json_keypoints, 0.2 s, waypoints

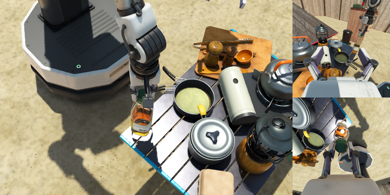R 613 -201 633, 0 0 -100, -59 -81 0, 35. L 569 186 692, 59 -80 -7, -80 -60 10, 96. Camera 923 -522 1395, -34 36 -87, 69 73 4
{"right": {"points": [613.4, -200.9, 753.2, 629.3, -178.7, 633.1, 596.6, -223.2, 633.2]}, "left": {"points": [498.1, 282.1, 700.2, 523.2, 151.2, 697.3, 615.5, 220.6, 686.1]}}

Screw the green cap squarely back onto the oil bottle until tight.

{"right": {"points": [613.4, -200.2, 752.4, 619.0, -192.4, 632.4, 606.7, -208.2, 632.5]}, "left": {"points": [498.4, 282.1, 700.1, 523.5, 151.2, 697.0, 615.8, 220.6, 686.0]}}
